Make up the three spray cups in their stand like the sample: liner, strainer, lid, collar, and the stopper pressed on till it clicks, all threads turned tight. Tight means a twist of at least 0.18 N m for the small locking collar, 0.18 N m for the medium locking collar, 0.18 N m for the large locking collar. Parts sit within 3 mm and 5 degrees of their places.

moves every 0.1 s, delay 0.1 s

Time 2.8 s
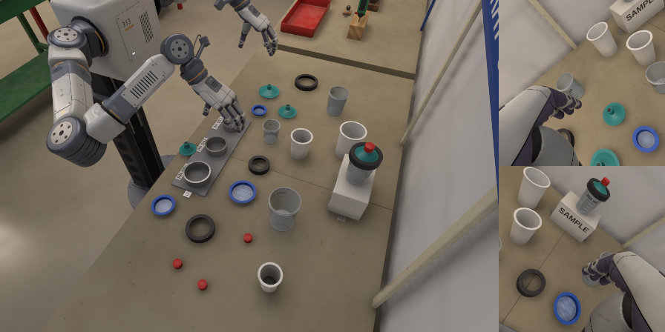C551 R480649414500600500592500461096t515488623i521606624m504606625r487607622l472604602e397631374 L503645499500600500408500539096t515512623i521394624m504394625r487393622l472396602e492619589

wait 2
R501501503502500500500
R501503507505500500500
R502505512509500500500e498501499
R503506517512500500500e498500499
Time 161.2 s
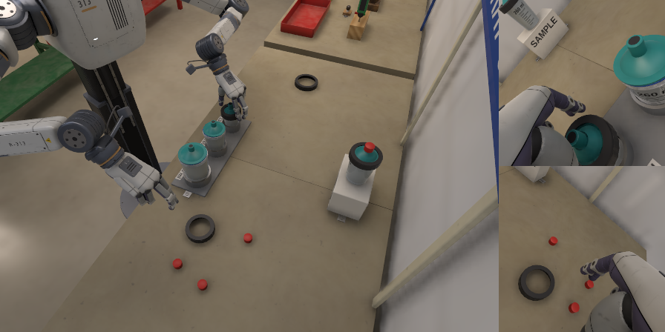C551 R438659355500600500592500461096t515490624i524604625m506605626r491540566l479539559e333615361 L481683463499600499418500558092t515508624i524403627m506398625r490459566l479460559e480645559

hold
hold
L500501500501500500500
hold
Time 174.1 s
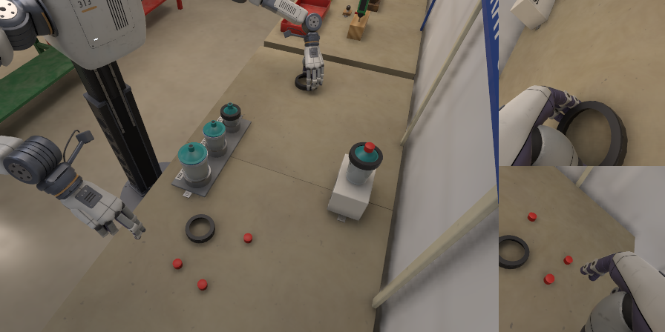C551 R422659336500600500592500461096t515490624i524604625m506605626r491540566l479539559e319610363 L559698529500600500487500599094t515504625i521394624m503397625r488400622l472395602e487619572

L497478463500495500500i499517503m501515500l500502501
L495482451500494500500
L494486444499493500500
L492487441499492500500l500498499e507495491
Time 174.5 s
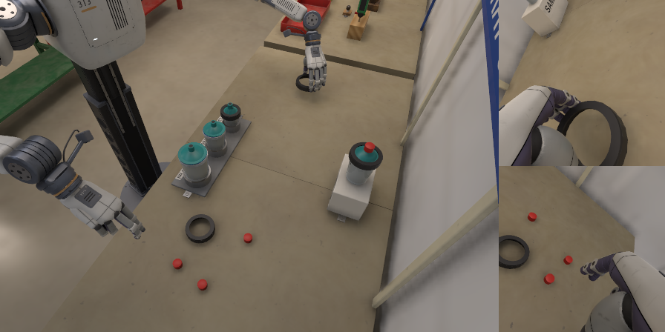C551 R422659336500600500592500461096t515490624i524604625m506605626r491540566l479539559e319610363 L558691513500600500480500598094t515505625i521395624m504397625r488400622l472397603e488616572

L490487442500492500500
L487486442500492499500
L485486443500492499500l500501501
L483486444499491500500
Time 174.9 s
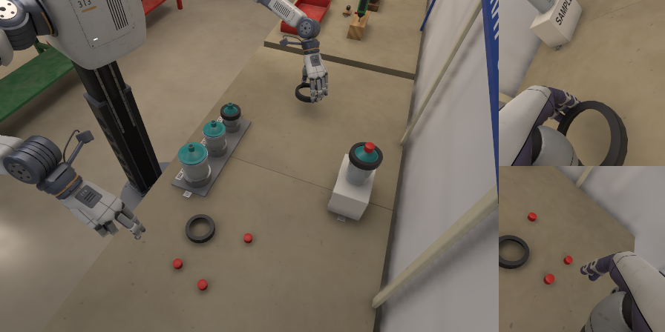C551 R422659336500600500592500461096t515490624i524604625m506605626r491540566l479539559e319610363 L552685487500600500468500595093t515505625i521395624m504397625r488400622l472396602e491615567

L480485445499491500500
L478485446499491500500
L475485447500491500500e510498477
L473486448500491501500e510499474
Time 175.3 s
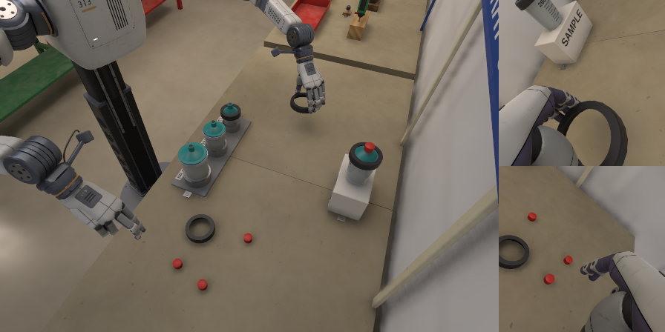C551 R422659336500600500592500461096t515490624i524604625m506605626r491540566l479539559e319610363 L545680468500600500458500591093t515505625i521395624m504397625r488400622l472396603e495615559

L470485450500491500500t499471502i499516504m501515501
L468486452500491500500
L465485454500491500500
L463485455500491500500
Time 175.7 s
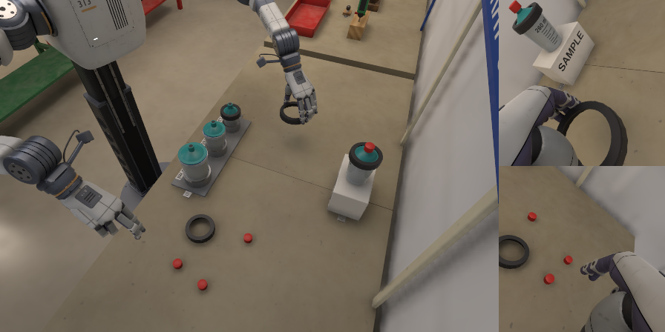C551 R422659336500600500592500461096t515490624i524604625m506605626r491540566l479539559e319610363 L533675449500600500447500585094t514505625i521395624m504397625r488400622l472396603e498616549

L460484457499490500500
L458485459500490500500e504504465
L456486462500491501500e503502463
L454486463500491501500
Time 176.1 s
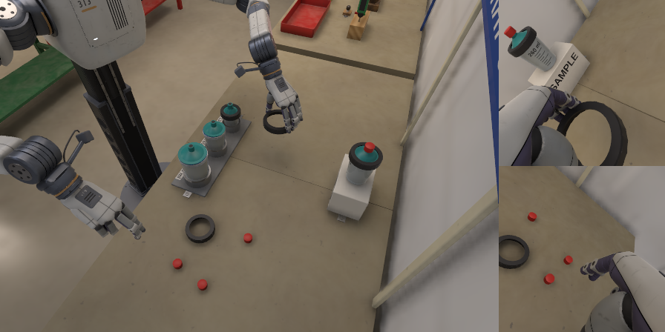C551 R422659336500600500592500461096t515490624i524604625m506605626r491540566l479539559e319610363 L517668432500600500437500578094t514505625i521395624m504397625r488400622l472396603e500618535

L452486466500491500500
L450486469500492500500
L449486471500492500500t501472502i498517503
L448486473500492500500e492501453
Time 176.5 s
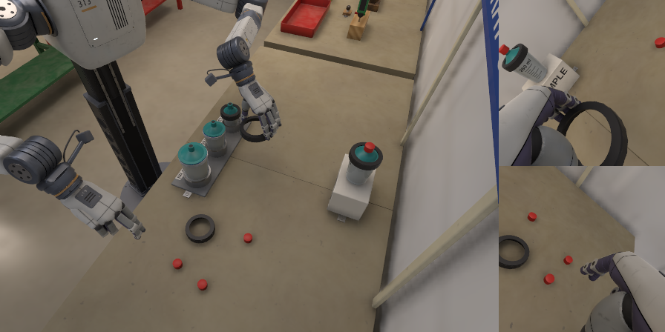C551 R422659336500600500592500461096t515490624i524604625m506605626r491540566l479539559e319610363 L497663419500600500428500569094t514505625i521395624m504398625r488400622l472396603e498620518

L447486475500492500500e490499452
L446487477500492500500e487499452
L445489480500492500500
L444492481500492500500
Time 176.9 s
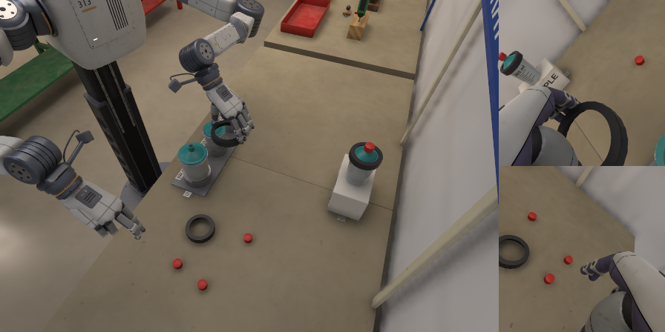C551 R422659336500600500592500461096t515490624i524604625m506605626r491540566l479539559e319610363 L476658410500600499421501561093t514506625i520396624m504398626r488400622l472396603e494620500

L446499484501493500500
L451507487501494501500
L464518491500496500500e480510475
L478526494500497500500
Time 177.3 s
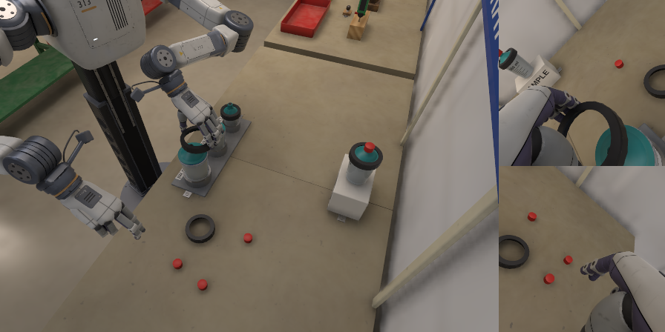C551 R422659336500600500592500461096t515490624i524604625m506605626r491540566l479539559e319610363 L457660404500600500416500554093t514506625i520396624m504398626r488400622l472396603e485624484

L490526498
L496521500
L501511500
hold
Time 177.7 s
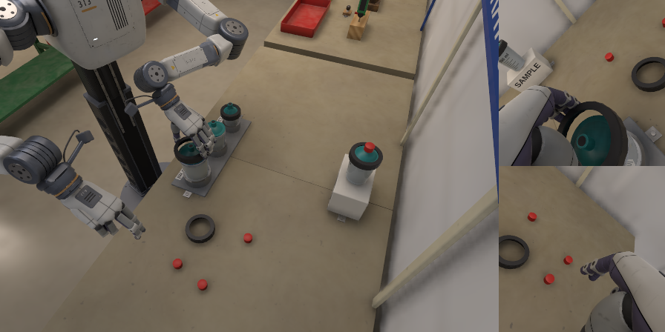C551 R422659336500600500592500461096t515490624i524604625m506605626r491540566l479539559e319610363 L454668403500600500415500552093t514506625i520396624m504398626r488400622l472396603e482628484

L500500500
hold
hold
L501500504497500502500
L502501507494500504500
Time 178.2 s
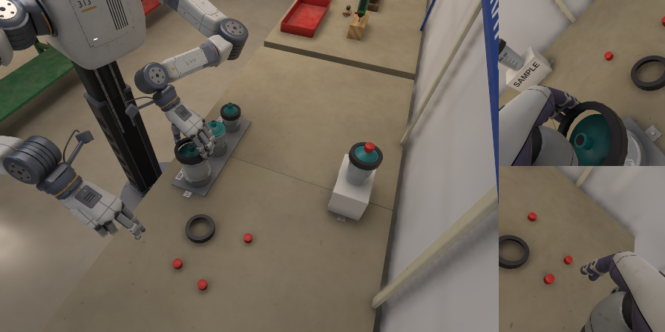C551 R422659336500600500592500461096t515490624i524604625m506605626r491540566l479539559e319610363 L454668404499600499415500553093t514506625i520396624m504398626r488400622l472396603e483628485

L502502508492500505500t500472503
L501504505493500504500
L500506502
L500506499
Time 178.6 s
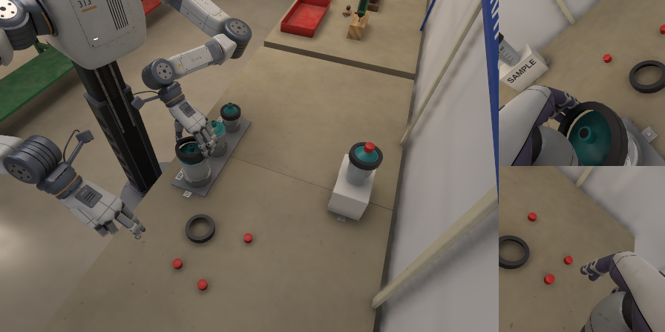C551 R422659336500600500592500461096t515490624i524604625m506605626r491540566l479539559e319610363 L455670406494599490415501553094t514506625i520397624m504399626r488400622l472396603e485632491

L499504498
L499502497502500499500
L498502496504500498500
L498503496506500497500
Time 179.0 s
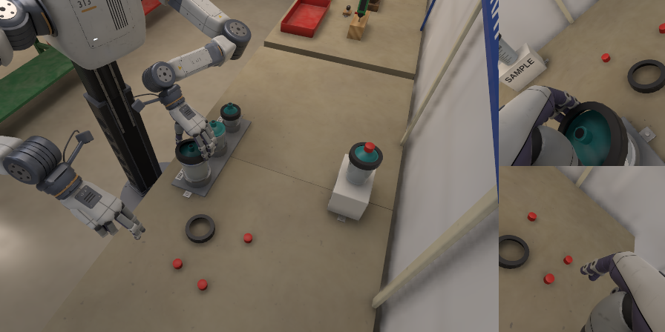C551 R422659336500600500592500461096t515490624i524604625m506605626r491540566l479539559e319610363 L454671404496600493415500553094t514506625i520397624m504399626r488400622l472396603e484632489

L498503497507500497500
L499502498507500497500
L500503499506500497500e497494491
L500503500504500498500t499472503
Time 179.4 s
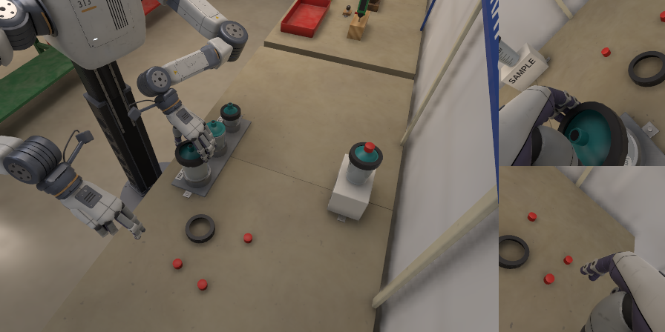C551 R422659336500600500592500461096t515490624i524604625m506605626r491540566l479539559e319610363 L454672404499600502415499553094t514506625i520397624m504399626r488400622l472396603e482630484

L500503500
hold
L500502501
hold
hold
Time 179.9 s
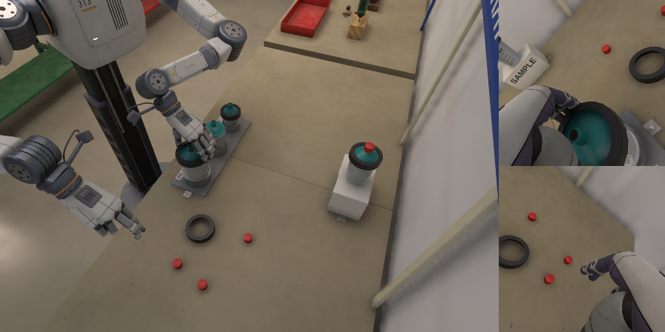C551 R422659336500600500592500461096t515490624i524604625m506605626r491540566l479539559e319610363 L454673404500600503415499552094t513506625i520397624m504399626r488400622l472396603e481629484

L500502500
hold
L500503500t501463502i499521504m501516501
L500505500t501461501i499522503m501517500
L500506501500507500500t502459500i499525505m501519500r499502500
L500508501500521500500
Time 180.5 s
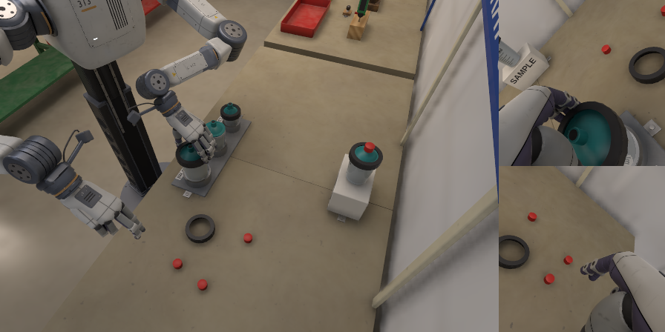C551 R422659336500600500592500461096t515490624i524604625m506605626r491540566l479539559e319610363 L454673404501600503418499558093t513505625i521395624m504398626r487402622l472396603e482629484

L500508502500535500500e521491525
L500508502501546500500e525487531
L500509502501553500500e524485533
L500509502501555501500e521483531
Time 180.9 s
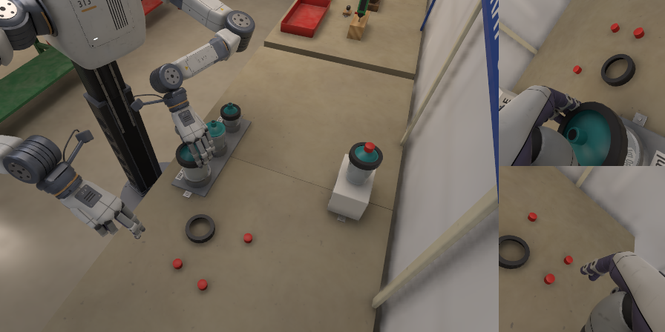C551 R422659336500600500592500461096t515490624i524604625m506605626r491540566l479539559e319610363 L455673404503600502459499591094t513506624i521396625m503399626r487402622l472396603e490624495

L500508503501552501500
L500508503501548501500t504458500i499527504e512479513
L501508502501545500500e508479504
L501508502501543500500
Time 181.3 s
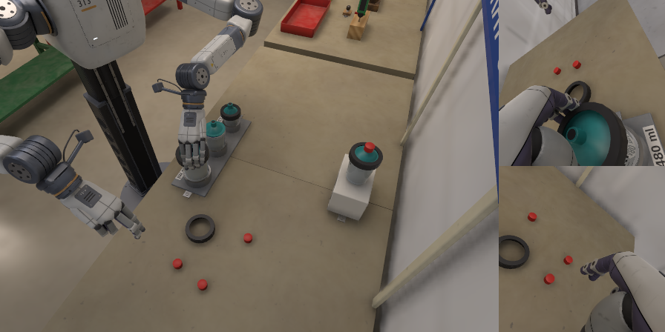C551 R422659336500600500592500461096t515490624i524604625m506605626r491540566l479539559e319610363 L455673404504600500531499595093t513506625i520396625m503399626r487402622l472396603e496615501

L501508502501542500500
L501508501501543501500
L501508501501545501500
L501508501501547500500
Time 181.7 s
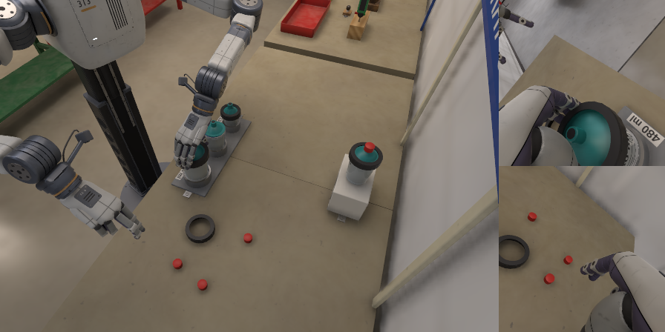C551 R422659336500600500592500461096t515490624i524604625m506605626r491540566l479539559e319610363 L455673403503600498574499567093t514506625i520396625m503399626r487402622l472396603e494615496

L501508501501550500500
L501508501501553500500
L501508501501555500500e471498454
L501508501501551500500
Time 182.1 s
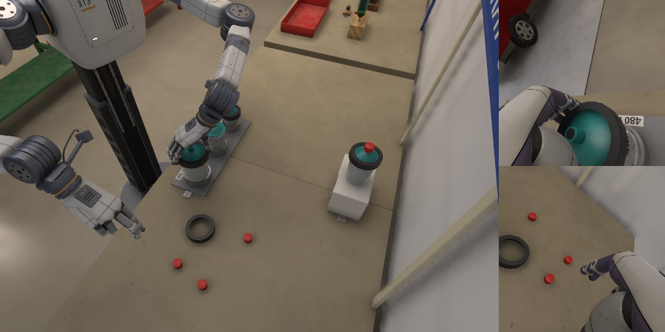C551 R422659336500600500592500461096t515490624i524604625m506605626r491540566l479539559e319610363 L455673403501600496600499503093t513506625i520397625m503399626r487402622l472396603e485617482

L501507501501532499500
L501507501501513499500
hold
hold
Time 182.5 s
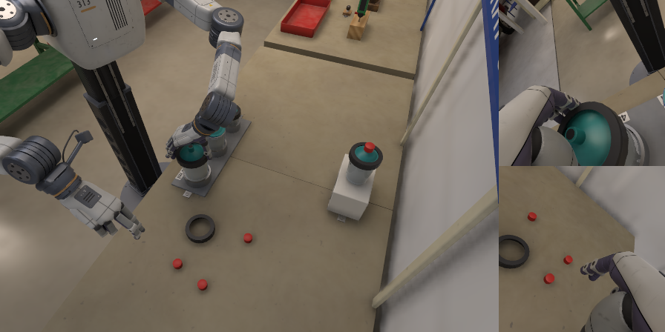C551 R422659336500600500592500461096t515490624i524604625m506605626r491540566l479539559e319610363 L455673403500600496597499476093t514506624i520397625m503400626r487402622l472396603e480615474

Lt503460500i498524504m502517500
L500503502503500500500t501481503i499511503m501508501
L498499503504500500500t501500500i501500500m500499500
L498499502503499500500t500502500i500498500m500498500r500497500l500498498
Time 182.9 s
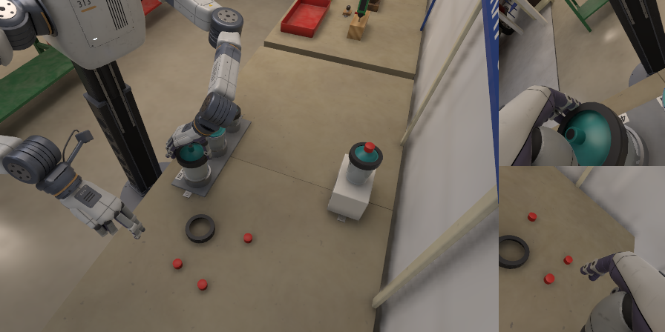C551 R422659336500600500592500461096t515490624i524604625m506605626r491540566l479539559e319610363 L455673404500600499597500476095t514508624i520396625m503399626r487402622l472396603e480615474

L499499501501496500500t500503500i500496499m500495500r500495500l500495497
L499499500500487500500t500508497i500489494m500488496r500485496l501491494
L500500500500476500500t501513493i500491495m501489495r500486495l500492494
L501501500500463500500t502513493i500494496l500498498e523504532
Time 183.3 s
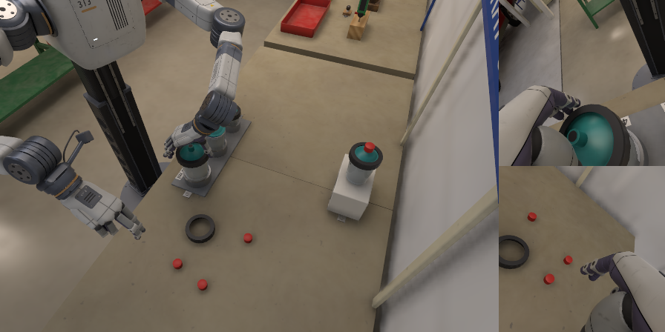C551 R422659336500600500592500461096t515490624i524604625m506605626r491540566l479539559e319610363 L454673404500600500600500492096t514517620i520390622m503388623r487389619l472389597e483616477

L501500500500452500500t501506497i501496497
L501499500500447500500t501500500i501496497l500499499
L500500500499446501500t500496501i501496497e524494540
L499500500499450501500i500496497
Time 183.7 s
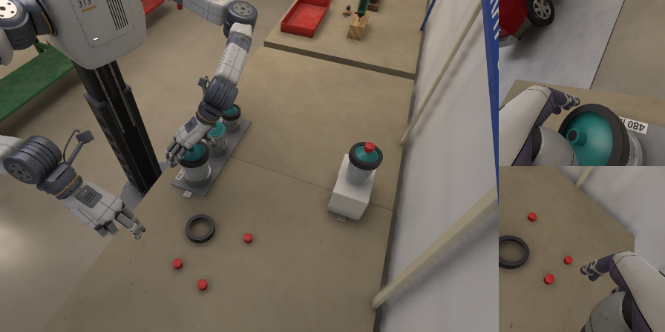C551 R422659336500600500592500461096t515490624i524604625m506605626r491540566l479539559e319610363 L455673403501600501582499557096t515522618i521389622m504386621r487385617l473391599e492616493

L499499500499455500500i500496497
L500499499499458500500i500496497l499497498e508491514
L500500499500458500500i500496497
L500501500500459501500
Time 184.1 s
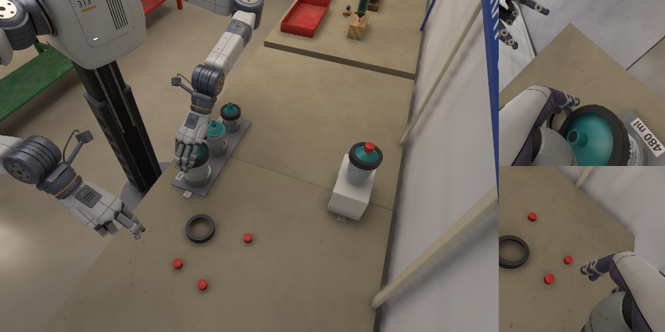C551 R422659336500600500592500461096t515490624i524604625m506605626r491540566l479539559e319610363 L454673403501600501536499593096t515520618i521389622m504386621r487385617l472389597e496612500

L501500500500457500500
L501500500499453500500
L500499499499449500500
L501500499500447500500
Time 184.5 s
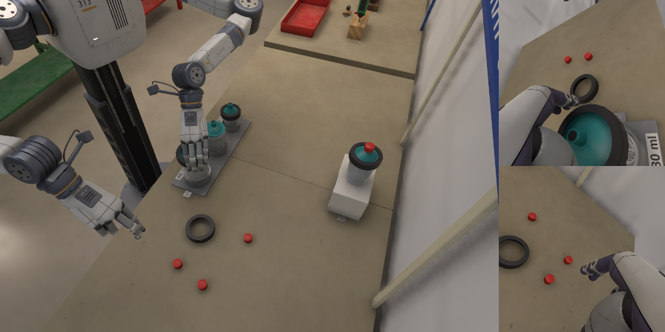C551 R422659336500600500592500461096t515490624i524604625m506605626r491540566l479539559e319610363 L455673404500600500475500597096t515520618i521389622m504386621r487385617l472388597e494617498

L501500499500446500500
L501501499500445499500e473516462
L500500500501456499500
L500500500501476499500
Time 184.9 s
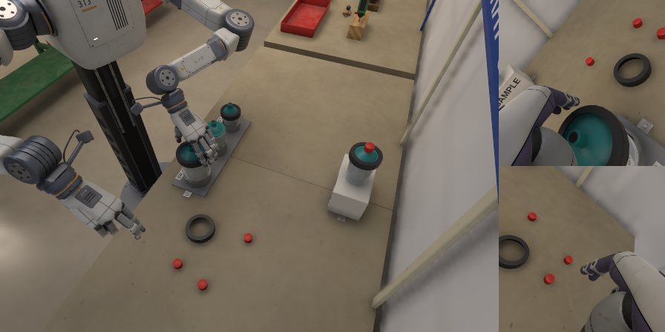C551 R422659336500600500592500461096t515490624i524604625m506605626r491540566l479539559e319610363 L455673403500600499416500555096t515520618i521389622m504386621r487385617l472388597e485624485

hold
hold
hold
Lt500495503i500507503m500505503r501504503l500510507
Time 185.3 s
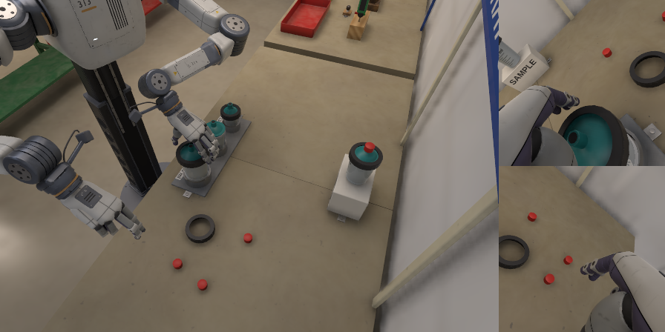C551 R422659336500600500592500461096t515490624i524604625m506605626r491540566l479539559e319610363 L455673404500600500415500552096t515520618i521389622m504386621r487385617l472388597e484625484

Li500510503
Lt500495503m500505503r500504503
Lt500496502i501502501m500505502r500506503l500504502
Lt500496502i501506500m500506501r500506502l500504502
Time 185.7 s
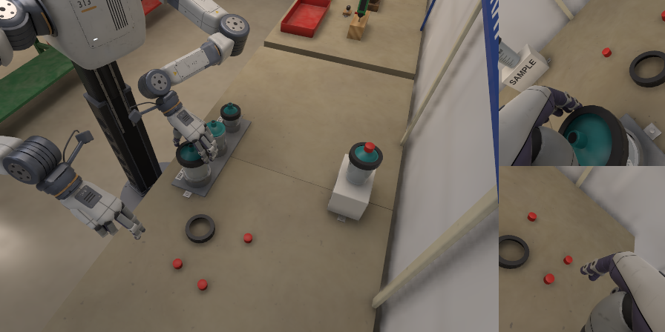C551 R422659336500600500592500461096t515490624i524604625m506605626r491540566l479539559e319610363 L455673403500600500415500553096t515514622i521398625m504393625r488392621l472399604e484625484

Lt500495502i500506500m500505501r500506501l500502501
Li499500500m500506500r500505500l500498499
Lt501500500i500497500m500505500r500505500
Lm500505500r500505500
